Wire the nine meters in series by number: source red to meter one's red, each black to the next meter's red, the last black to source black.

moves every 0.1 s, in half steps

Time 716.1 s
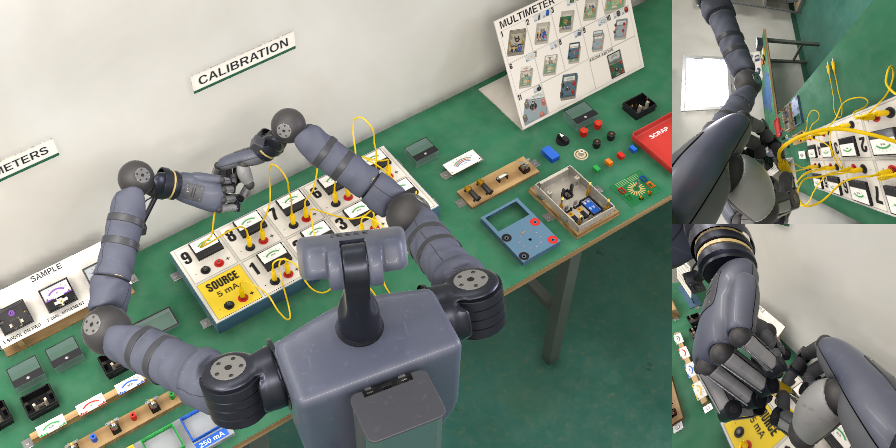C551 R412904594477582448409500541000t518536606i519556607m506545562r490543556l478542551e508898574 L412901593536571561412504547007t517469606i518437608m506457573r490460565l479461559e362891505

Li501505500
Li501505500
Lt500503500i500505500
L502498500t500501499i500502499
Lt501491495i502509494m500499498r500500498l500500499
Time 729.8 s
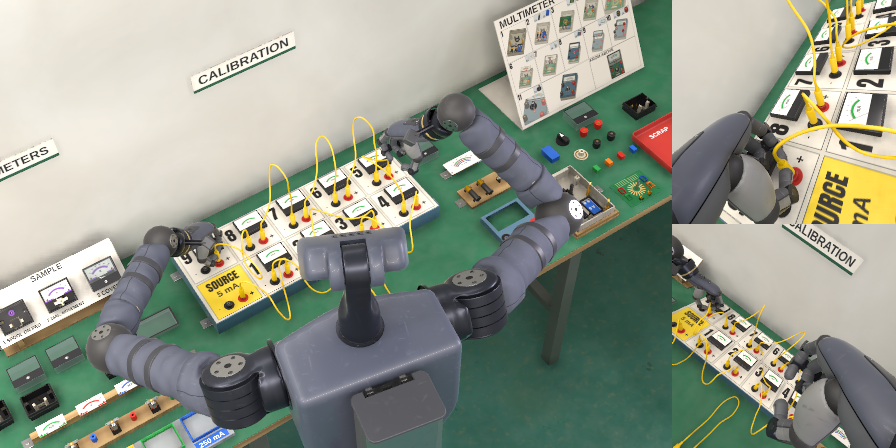C551 R503883595484598486432500573014t517527606i518567608m506543574r490540566l479539560e583891564 L398959600526597499476505403001t518466606i519444608m507455562r490457556l478458551e363899501

Lt501486493i503515490
L502502500t500495498i501505497
Lt500501500i500499500
Lt500502500i500498500
Lt500504501i499497500
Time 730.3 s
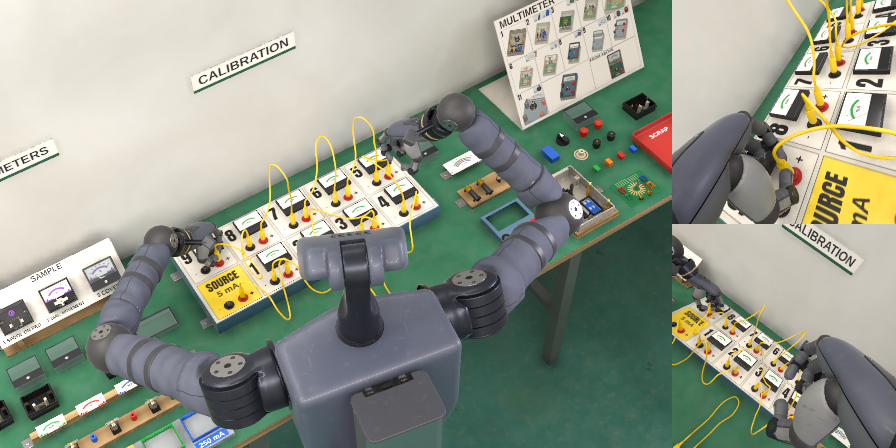C551 R503883595484598486432500573014t517527606i518567608m506543574r490540566l479539560e583891564 L398959600525597498476504403003t518467607i519442608m507455562r490457556l478458551e363899501

L500500500t500504500i499496500
Li500497500
Lt500500499i500496499m500501505r500500503l500501501
Lm500501506r500500504l501502505
L500490500498500502500i500499500m500500506r500501504l500502504
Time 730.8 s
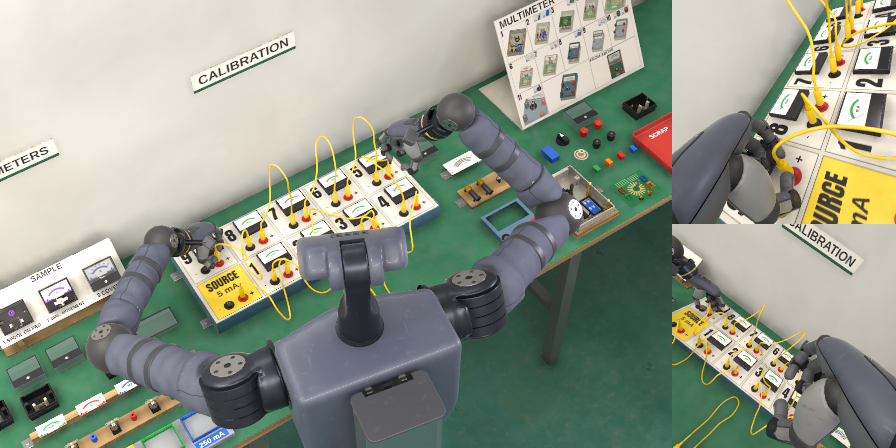C551 R503883595484598486432500573014t517527606i518567608m506543574r490540566l479539560e583891564 L398959600525597498476504403008t518470606i518437608m507456566r490457558l478459552e363899501

L498480500496498503500m500500506r500502506l501502506
L498476500496498503500m500500505r500503504l500500503
L498478500496500503500m500501505r500502503l500499503
L500486500r500500502l501500502
Lr500500502l501501502
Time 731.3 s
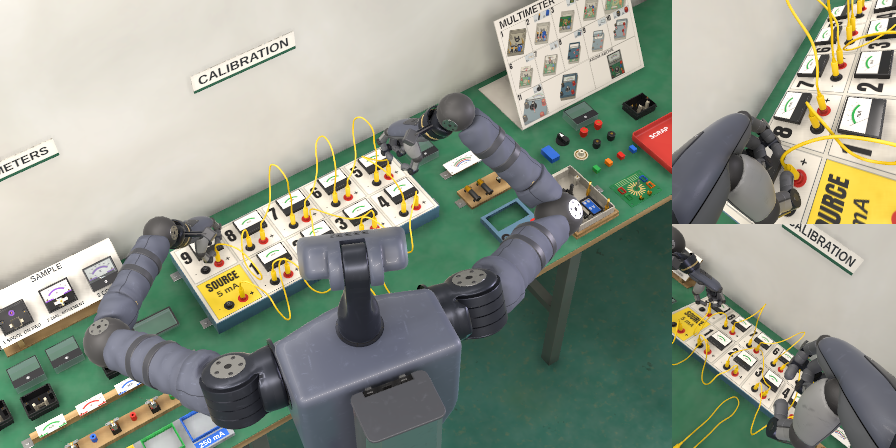C551 R503883595484598486432500573014t517527606i518567608m506543574r490540566l479539560e583891564 L397954600523597495476500403007t518469606i518437608m507457574r490460564l478460558e362896502

Lt499499500
Lt499496501i500505500
Lt499495501
Lt500496500i500505500
Li501506500
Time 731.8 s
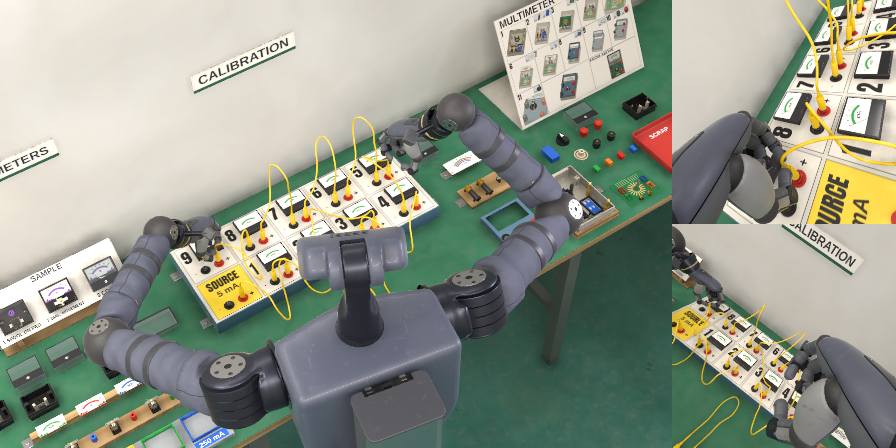C551 R503883595484598486432500573014t517527606i518567608m506543574r490540566l479539560e583891564 L397954600523597495476500403000t517465607i518442608m507457574r490460566l479461559e362896502

Lt501498500
Lt500498500i501506499
Lt500498500i501505499
Lt500497500i501505499
Lt500496499i500501499
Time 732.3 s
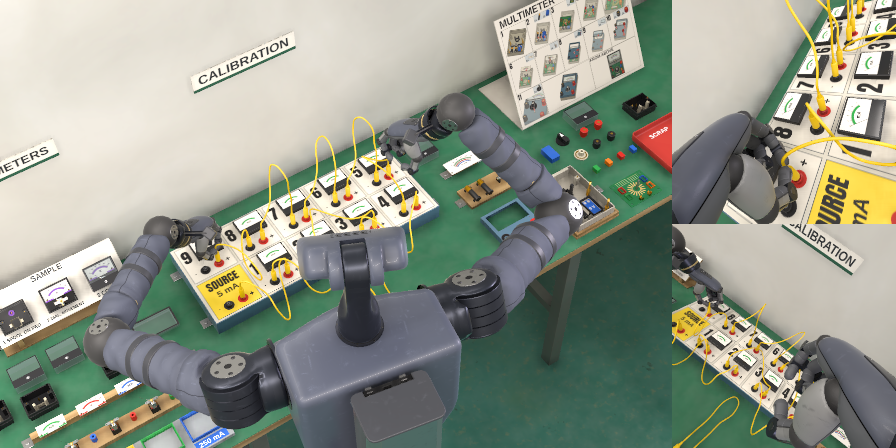C551 R503883595484598486432500573014t517527606i518567608m506543574r490540566l479539560e583891564 L397954600523597495476500403000t518463607i520448609m507457574r490460566l479461559e362896502

Lt500498499i500503498
Lt500495497i501506496m500500498r500500499l500500499
Lm500500497r500500497l500500498
Lm500500497l501500497
Lt500494497i501507496m500500497r500500497
Lm500500497r500500497l501499498
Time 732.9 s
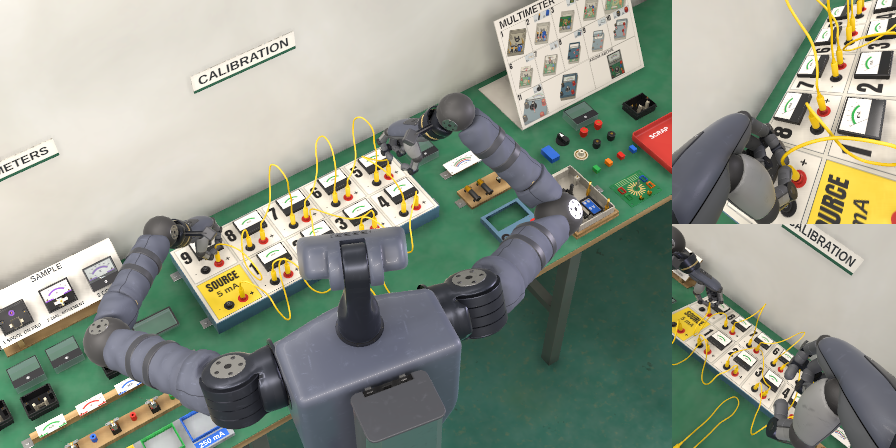C551 R503883595484598486432500573014t517527606i518567608m506543574r490540566l479539560e583891564 L397954600523597495476500403000t518463607i520447609m507457571r490460563l479461557e362896502

Lt500493496i500508495m500500497l500500498
Li500509495m500500497r500500497l500500498
L500502500t501492495i502509494m500500497r500499497l500499498
L500506500t501491495m500500497l501499498
L500512500i502509494m500500497r500499498l501499498
